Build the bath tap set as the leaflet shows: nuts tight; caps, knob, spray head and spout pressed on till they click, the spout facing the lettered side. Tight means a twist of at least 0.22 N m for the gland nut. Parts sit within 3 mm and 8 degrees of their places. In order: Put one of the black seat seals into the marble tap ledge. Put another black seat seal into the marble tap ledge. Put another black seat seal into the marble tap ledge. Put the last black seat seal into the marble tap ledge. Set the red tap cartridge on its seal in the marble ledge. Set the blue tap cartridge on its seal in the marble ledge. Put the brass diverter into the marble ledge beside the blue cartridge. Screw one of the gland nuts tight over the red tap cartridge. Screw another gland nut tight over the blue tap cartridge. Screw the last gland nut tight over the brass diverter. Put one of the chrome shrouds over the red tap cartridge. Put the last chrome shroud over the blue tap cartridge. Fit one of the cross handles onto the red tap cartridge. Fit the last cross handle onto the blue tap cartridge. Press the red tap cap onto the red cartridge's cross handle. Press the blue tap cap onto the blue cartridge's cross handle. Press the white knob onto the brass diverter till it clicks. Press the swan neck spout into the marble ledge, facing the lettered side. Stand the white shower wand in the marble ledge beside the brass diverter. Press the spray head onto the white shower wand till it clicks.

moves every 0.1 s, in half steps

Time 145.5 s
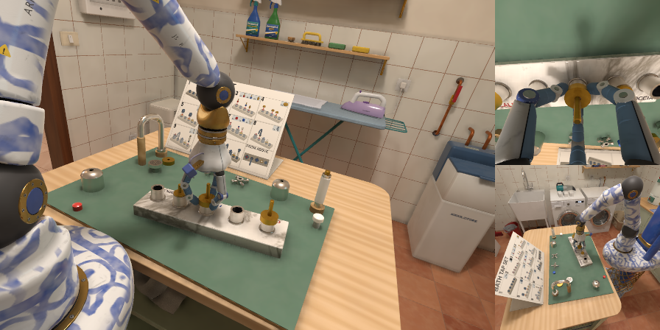C526 R488591387500600499444501583034t500476646i521512646m479514646e438473352

R499498502501614498500
R502498501501614498500e468514527
R502498501500614500500
R502498501500612500500
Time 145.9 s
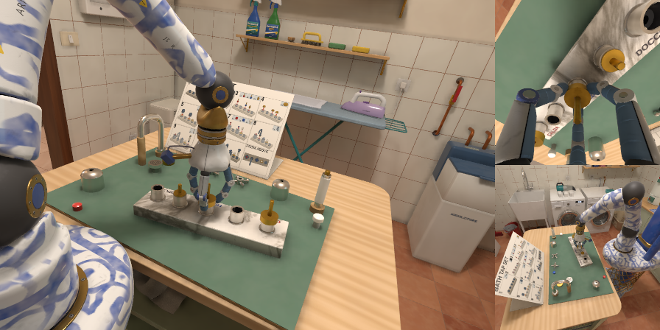C526 R488591387501600499522501598034t500476646i521512646m479514646e431476358

R502498501500612500500e465524531
R502498501500614500500i464481474m534476474
R502498501501614498500e463530534
R502498501501614498500
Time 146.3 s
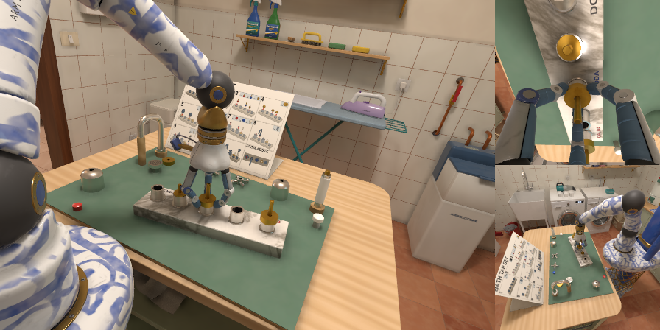C526 R488591387501600499586500550034t500476646i521513646m478513646e424481365

R502498501500612500500e465536535
R503498499500606500500
R503498499500570500500
hold
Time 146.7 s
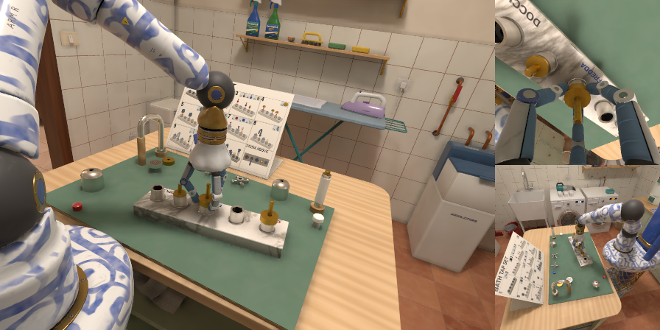C526 R488591387500600499600500492034t500476646i521512646m479514646e419487370

hold
hold
R502498501501522498500
R502498501501542498500
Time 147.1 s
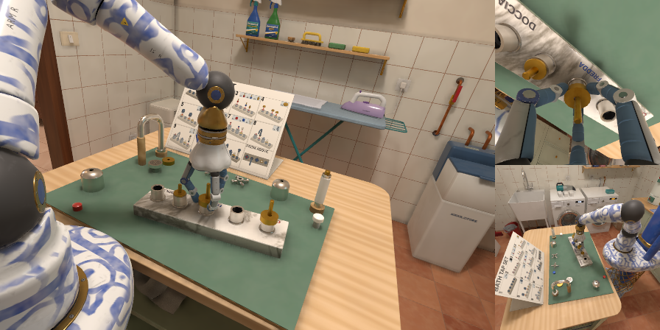C526 R488591387501600499598499482034t500476646i521512646m479514646e418488371

R502498501500534500500t500531483m533475473e487516513
hold
R502498501
Ri462484474m533475474
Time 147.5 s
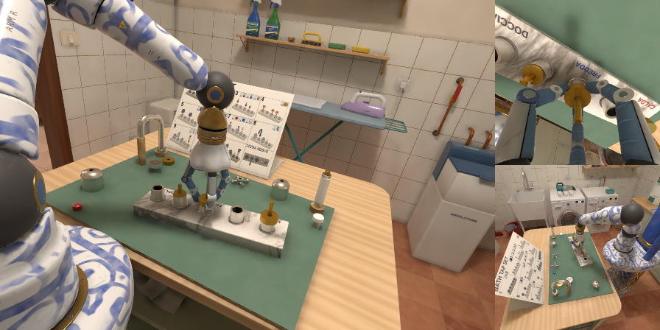C526 R488591387501600499596499473034t500476646i522511646m479513646e417490372

R502498501500504500500
R502498501500516500500
R502498501500528500500
R502498501500522500500
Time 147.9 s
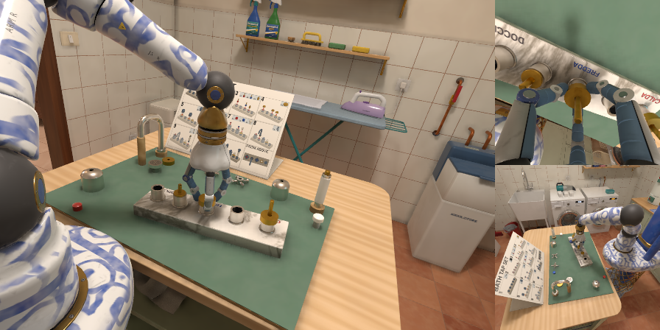C526 R488591387500600499593499463034t500476646i522511646m478513646e416491373

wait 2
Rt500524488i470486482m527481482
Rt500508497i488496496m510492496
Rt500499500i500501500m499500500
Rt500499500i501501500m499500500
Rt500499500i501501500m499500500
Rt500499500i501501500m499500500
Rt500497499i503502499m497501499
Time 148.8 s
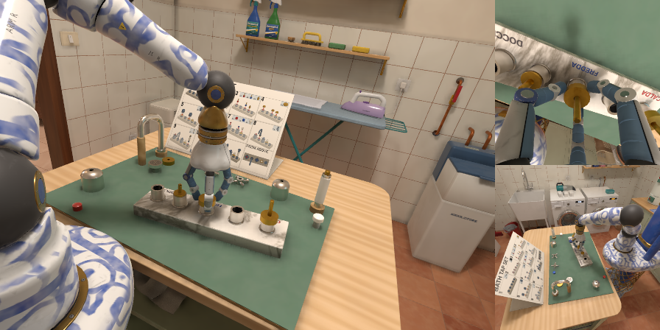C526 R488590387500600499591499459040t500472647i524512646m476516647e416491373

Rt500497499
Ri502501500
Rt500499500i501502500m499500500
Rt500499501i501502501
Rm499499501
hold
Ri500501500
hold
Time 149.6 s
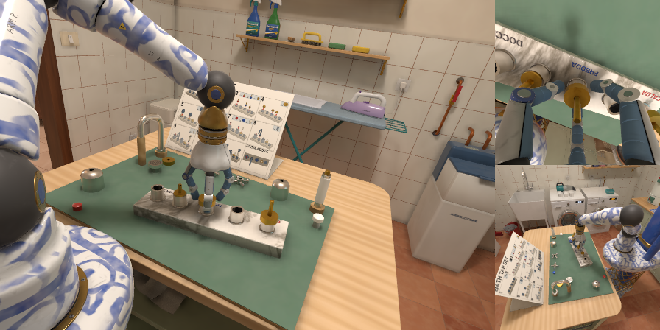C526 R488591387500600499591499459047t500469647i527515647m473515647e416491373

R500496500
R500478500
R500454500
R497426503500494500500e480478470
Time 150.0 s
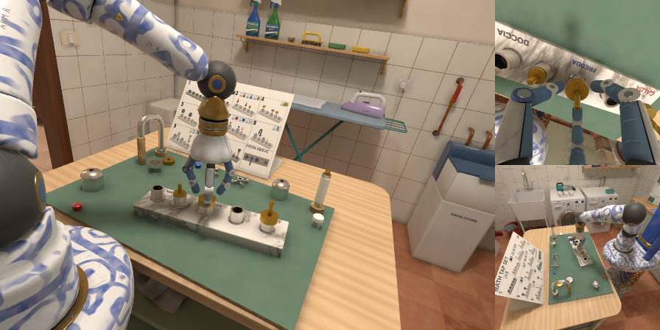C526 R488584387501600500592499460047t500469647i527515646m473515647e415489371

R494412513500484500500t500497500i502502500m498502500e480474466
R477436545500456500500e485476470
R461472575499426502500i502501500e494484481
R454500588499410502500e503492490
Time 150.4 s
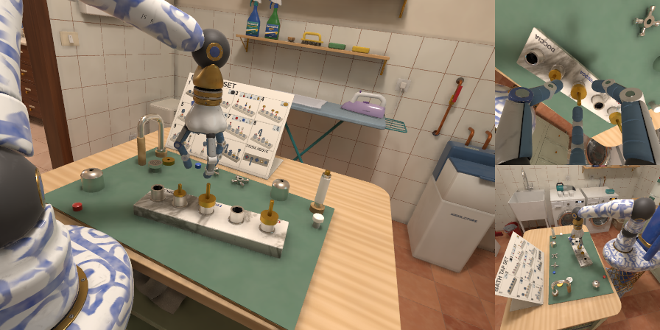C526 R482573398500600499600500497052t500466647i529517646m471517647e412485365

R459512581501406503500e509494497
R462516572503406503500e515494501
R463516568503406503500e516496503
R466516565504406501500e518500504
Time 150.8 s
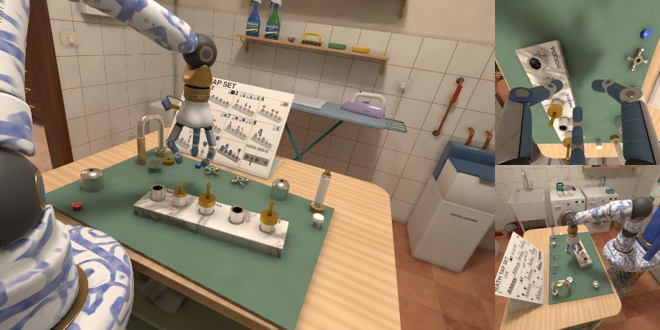C526 R474577413499600499580501560052t500466647i529517647m471517647e414484366

R467516563504406501500e518502508
R467514561504408501500e520504511
R467514561506408502500e519506513
R467516561506406502500e518510516
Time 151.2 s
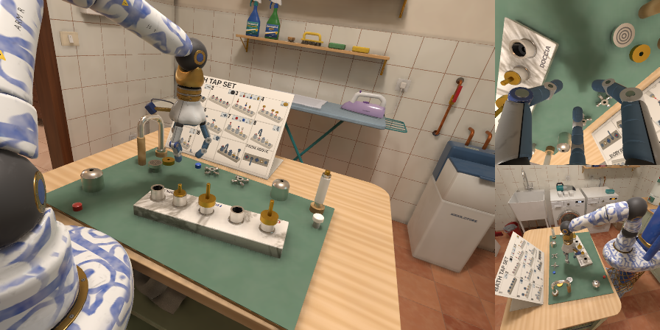C526 R467580426498600500524500597052t500466647i529517647m471517647e418486368

R467516561506408502500e517514518
R467516563506408502500e518516523
R466516565506408502500e517520525
R465516568506408500500e518526527
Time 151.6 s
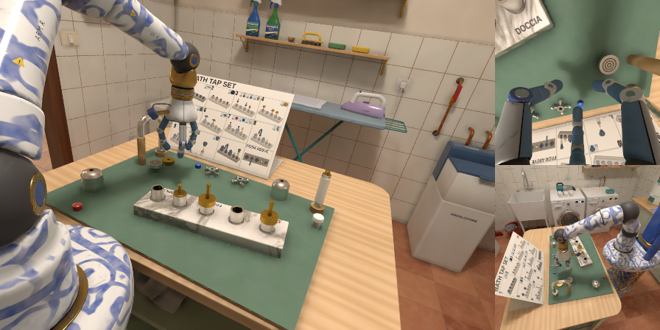C526 R459584439496600501458498591052t500466647i529517647m471517647e421489373

R462520572506408500500e517532531
R458524577506410500500e516540535
R458528577506418500500e515548539
R467532563506440502500e512546533
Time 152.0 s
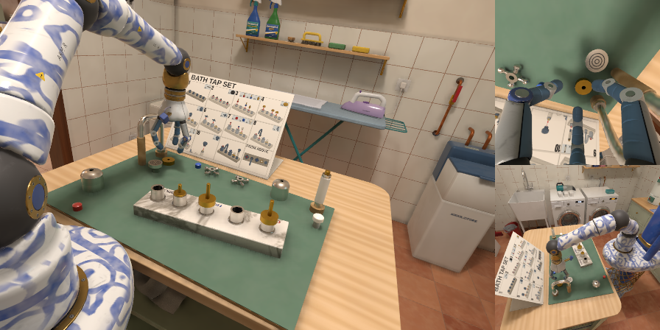C526 R451589454495600501414495550052t500466647i529517647m471517647e425498381

R477530543506462502500
R487520519504482501500
hold
R500500500
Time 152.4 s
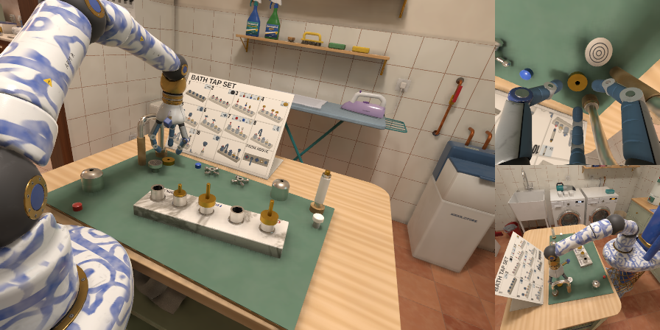C526 R448592458494600502408494539052t500466647i529517647m471517647e426503384

hold
hold
R500524500
R497546501
R497554501
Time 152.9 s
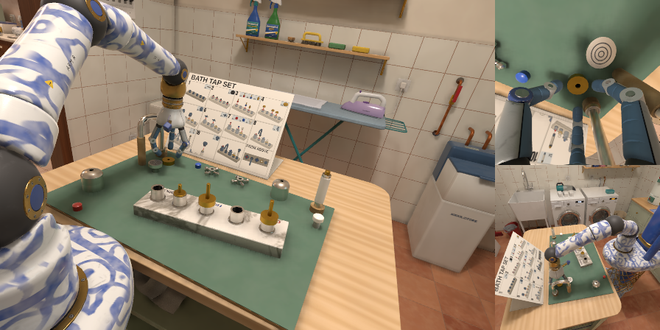C526 R448597459494600502408494539052t500466647i529517647m471517647e426505385

R497546501
R498528499
hold
hold
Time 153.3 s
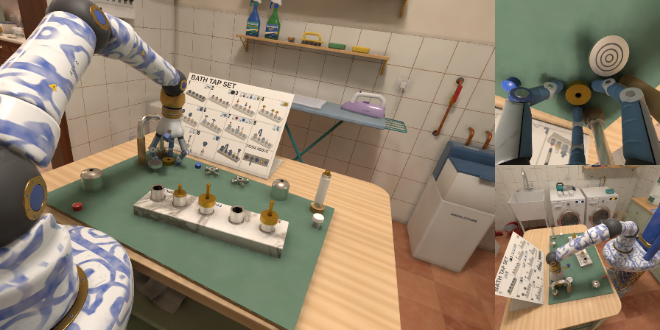C526 R448603459494600502408494539052t500466647i529517647m471517647e426508387

Rt500503500i498499500m502498500
Rt500505500i496498500m504497500
Rm504497500
Rt500505500i496498500m504498500
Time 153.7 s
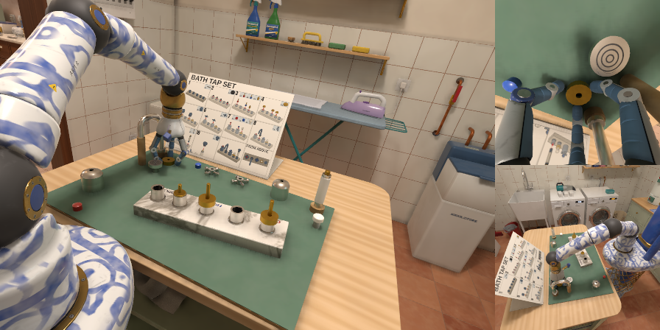C526 R448603459495600502408494540045t500469647i526515646m474515647e426508387

Rt500505500i496498500m504498500
R497502501t500506500i496498500m504498500
Rt500506500i500499500m504498500
Rt500506500i501500500m504497500
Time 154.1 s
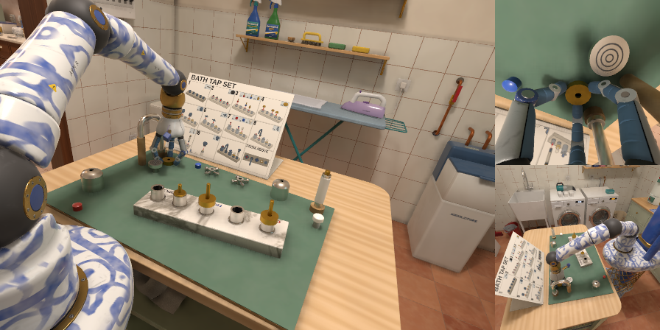C526 R448603459495600502408494540038t500473648i525514647m478513647e426508387

Rt500506500m501500500
Rt500507499
Rt500505498i495497499m505497498
Rt500507497i491495497m510494496
Rt500509496i487493495m513491494
Rt500510496m512492495
Rm511493495
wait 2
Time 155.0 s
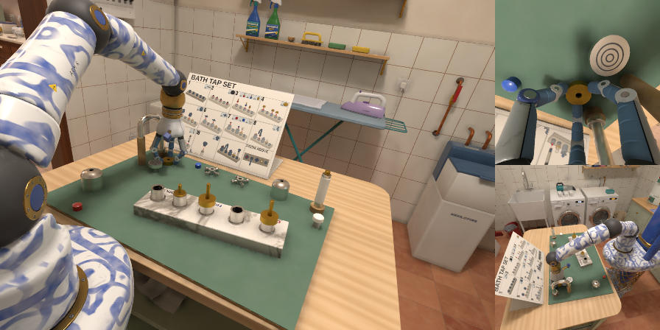C526 R448603459495600502408494539034t500475647i523513646m479512646e426508387

R501482498t500511496i487493495m513492494
R503460490500496500500t500511495i486493494m514492493
R513442466501486498500
R520438439501474498500e497430453
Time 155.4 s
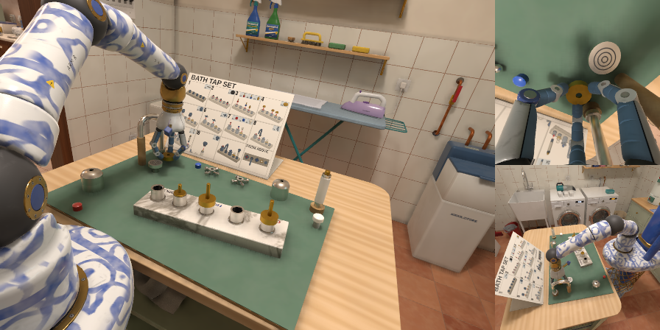C526 R448598457495600502407494537034t500476646i523514646m479512646e426502384

R528442414501462498500e501420439
R532450401501454498500e508418431
R533454393499448496500
R534458391499442496500
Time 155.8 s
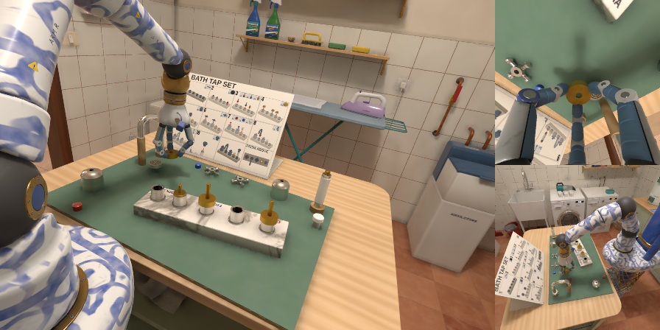C526 R456586437496600503400496505034t500476646i523514646m479512646e428485370

R534460391497442495500
R534460391497442495500
R534458391497444495500
R534458391497446495500
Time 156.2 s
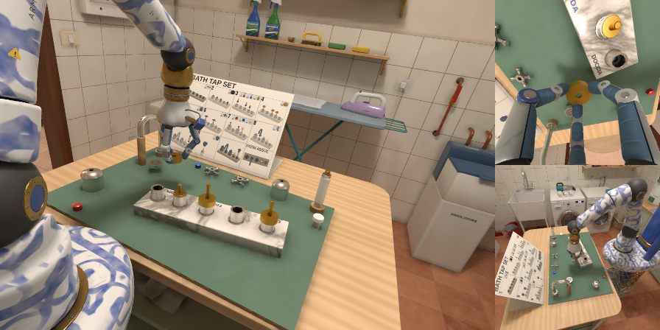C526 R463578414499600502407499464034t500476646i523514646m480512646e433472351

R532464397497454497500
R531472407496464499500
R524488426496476499500
R517502449496486499500
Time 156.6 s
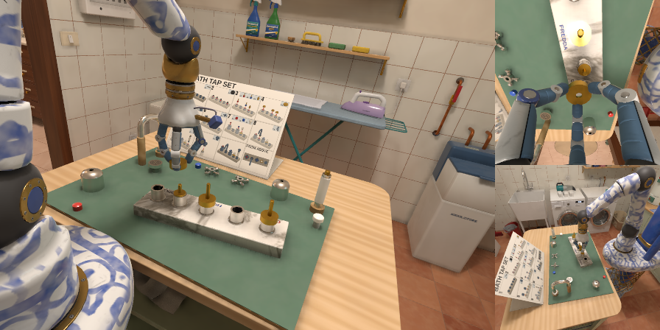C526 R468572397500600501418500442034t500476646i523514646m480512646e437465334

R509506473
R503502490498498499500
hold
hold
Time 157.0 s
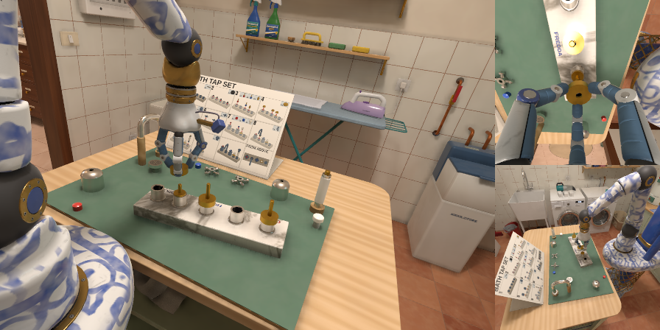C526 R470573392500600500421500439034t500476646i523514646m479512646e437465332

R502516501498500499500
R504530499498498499500
R504536499t500510497i486492494m515493494
R503534499
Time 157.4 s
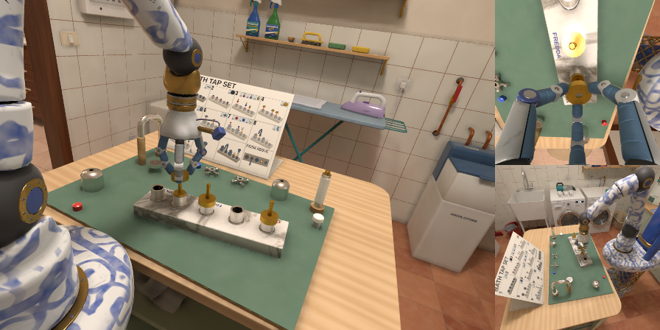C526 R471577392501600499422500438034t500476646i523514646m480512646e437466336

R502536501
R502536501e494510530
R500536500
R500532500
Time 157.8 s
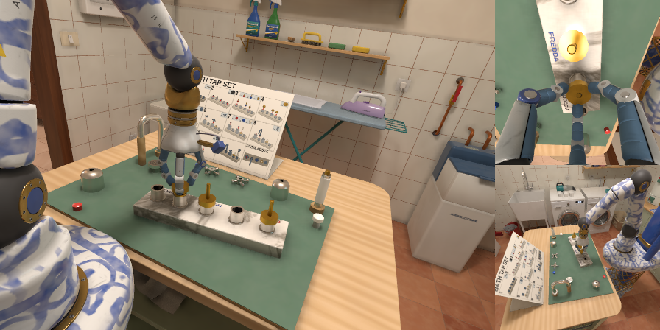C526 R471586392500600499422500438034t500476647i523513646m480512646e437468343

R501520498
hold
R501502498
hold
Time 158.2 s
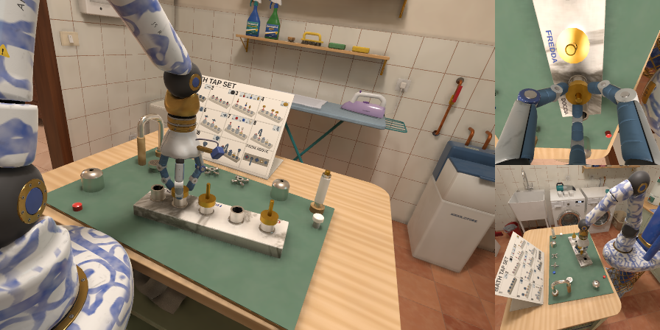C526 R471588392500600499422500438034t500476647i523513646m480512646e437469344

R501502498501508498500t500513494i484492493m517492492
R501502498501546498500t500516493i480490491m520490490
R501502498501586498500i480490490m521489489
R503502499500608500500
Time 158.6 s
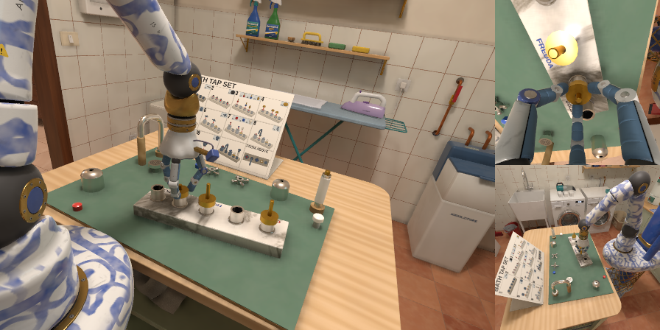C526 R471588392501600499407501464033t500476647i523513646m480511646e436469344

R501502496500616500500e476506515
R501502496499614497500
R501502498499614497500
R501502498500614500500
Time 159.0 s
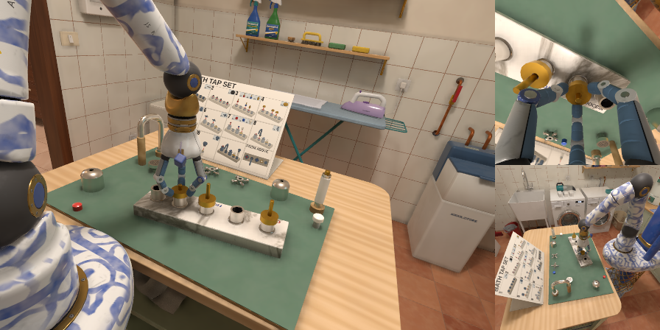C526 R471588392501600499410501544033t500476647i523513646m480511646e431470347

R499502496500614500500e472510516
R499502497498616499500
R499502497499616497500
R499502497501614498500e462516521
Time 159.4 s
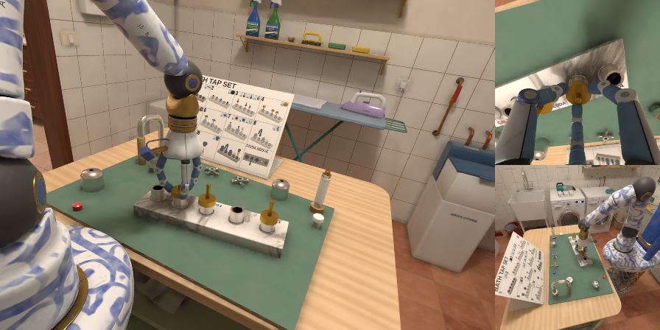C526 R471588392501600499470501595033t500476647i523513646m480511646e426472350

R499502497500614500500
R498502499500614500500
R498502499500616500500e455526529
R497502501500616500500
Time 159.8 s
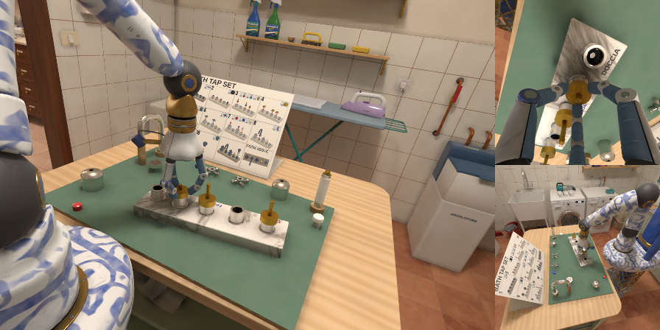C526 R471588391501600499540500592033t500476647i523513646m480511646e417476355

R497502501500614500500
R497502501500614500500e451540532
R497502501500614500500
R499502504500614500500
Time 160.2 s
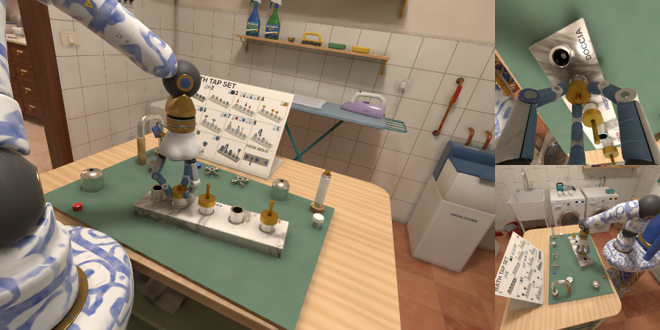C526 R471588391501600499594499534033t500476647i523513645m480511646e407483361

R499502504500616500500e459546535
R499502504500614500500t500517492i481490491m521491489
R501502504500614500500e467550531
R501502503500616500500
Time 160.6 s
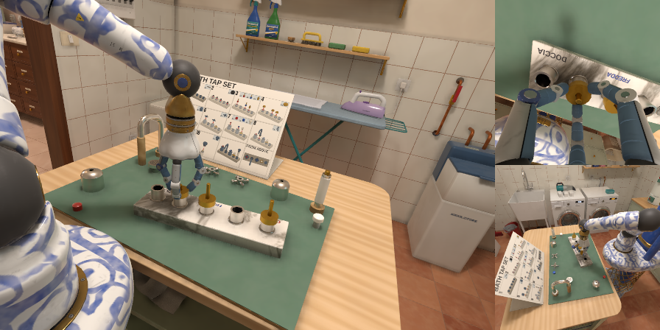C526 R470588391501600499584498446033t500476647i522513645m480511646e400493367

R501502503501614498500
R503502503501614498500e474550527
R503500503502608501500
R503500503502570501500
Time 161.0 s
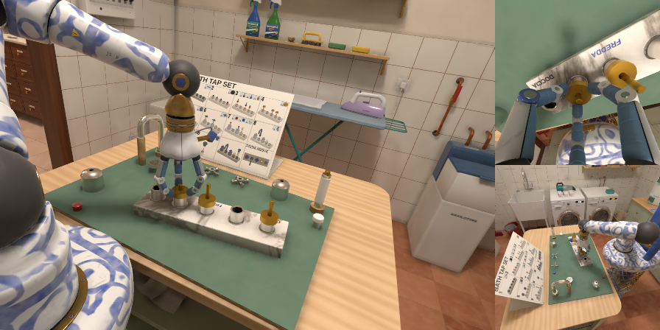C526 R470588392501600498520498402033t500477646i522513645m480512646e395502372

R502502501500528500500
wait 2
Rt500512495i485491494m516493493
Rt500504498i495497498m506497498
Rt500499500i501500500m499500500
Rt500499500i501501500m499500500
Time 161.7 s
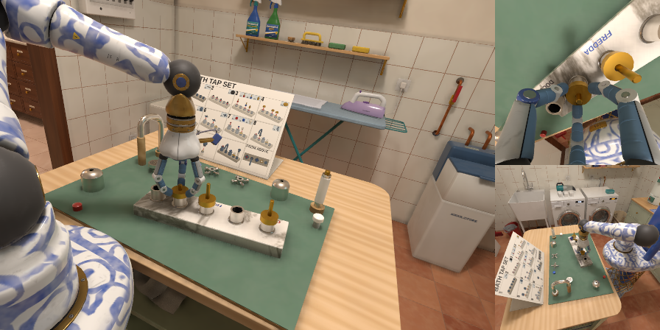C526 R471588392501600498508498400036t500475647i523514646m478512646e394504373

Rt500499500i502501500m499501500
Rt500498500i502501500m499501500
Rt500495500i504502500m496503500
Rt500494500i505502501m496503500
Rt500496500i503501501m496503500
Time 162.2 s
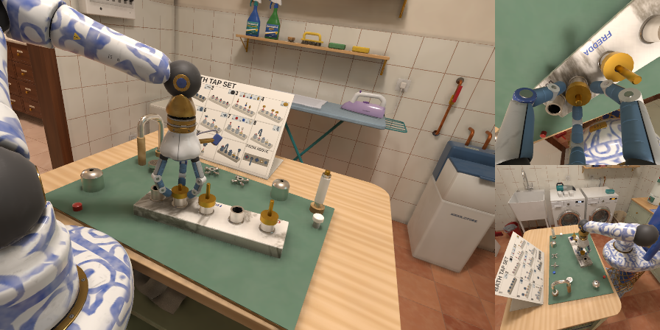C526 R471589392501600498508498400045t500470647i527516646m474515646e394504373

Ri500500501
R500500500502492501500m499500500
R500500500500456500500e506486494
R500500500500414500500m501500500
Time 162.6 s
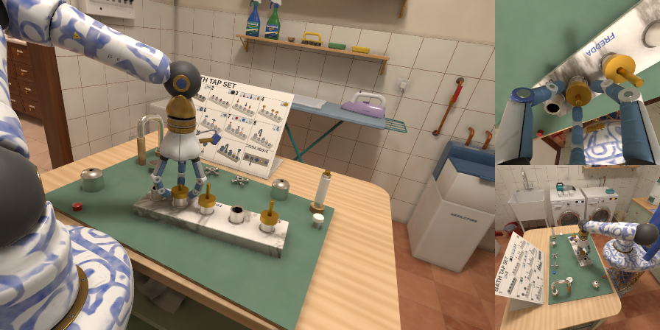C526 R471589392501600499520498402048t500468647i527516647m472516646e395502372

R500500500500392500500e520458479
R501500498500388500500
R500500500500388500500
R500500500499386502500e531456475
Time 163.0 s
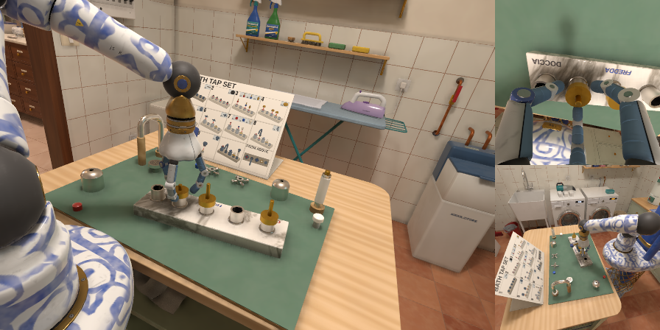C526 R471589392501600499584498446047t500468647i527516647m473516646e400493367

R501498498499388502500
R500500500500388500500
R500500500500388500500e537460472
R500500500500388500500
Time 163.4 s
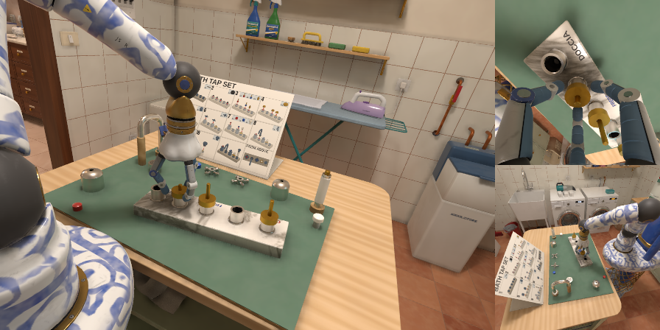C526 R471589392501600499599499514047t500468647i527516647m473516646e408484362

R502500501500388500500
R501500498500388500500e542468474
R501500498500388500500
R500500500498388499500
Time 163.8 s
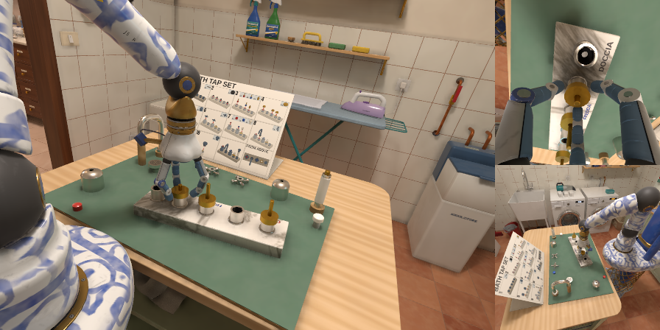C526 R471589392501600499558500582047t500468647i527516647m473516646e417476356

R500500500497388501500e539480477
R500500500499388502500
R500500500499388502500
R500500500500388500500e531486483
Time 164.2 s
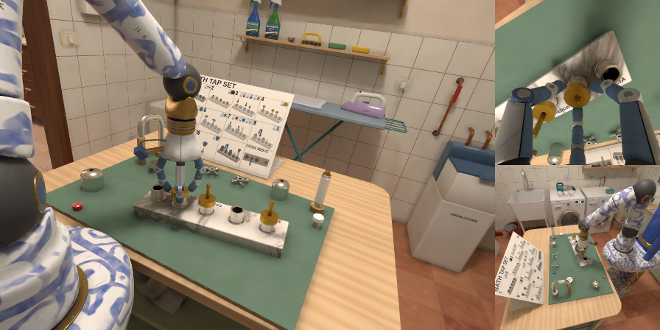C526 R471589392501600499470501595047t500468647i527516647m473516646e426472351

R500500500500388500500
R500500500500386500500
R501500498499386502500
R501500498499388502500e521494488
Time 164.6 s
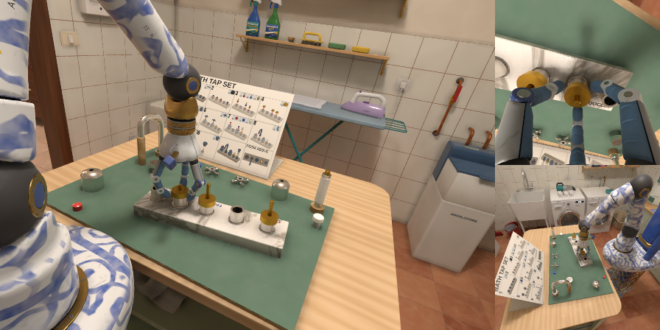C526 R471590392501600499410501543047t500468647i527516647m473516646e432470348

R500500500500388500500
R500500500500388500500
R500500500500388500500
R500500500500394500500t500503500i497498500m501499501
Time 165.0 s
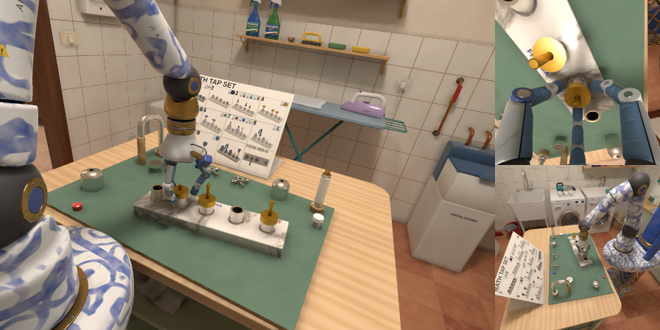C526 R471590392501600499403501474047t500468647i527516647m473516646e436469345

R498500499500432500500t500505500i496497500m503498501
R500500500500474500500t500505500i496497500m504497500
R500500500t500505500i495497500m505497500
Rt500500499i498499500m505497500
